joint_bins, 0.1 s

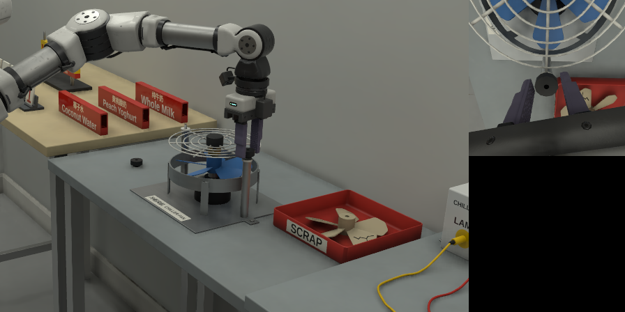R joints 7 115 95 76 65 92 -166, 644 -425 154, 0 0 -100, 99 -11 0, 37. Torso joints 544. Camera -665 -1216 667, 80 50 -33, 55 -84 5

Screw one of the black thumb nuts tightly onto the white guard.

128 128 128 128 128 128 128 38 128
